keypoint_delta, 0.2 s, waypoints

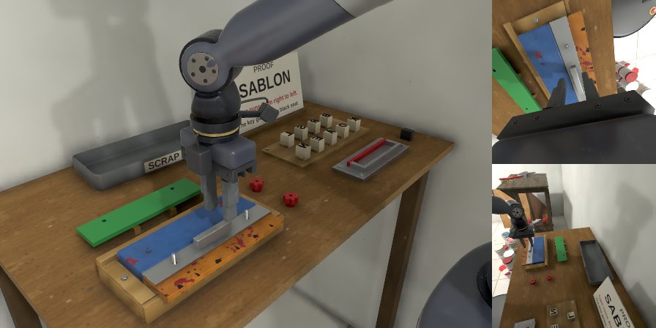R -42 356 531, 1 100 1, 72 0 -70, 33. Base. Camera 455, 0 47 88, 100 1 0

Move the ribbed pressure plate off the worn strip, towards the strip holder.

R490513487502499496496499503 B500500500
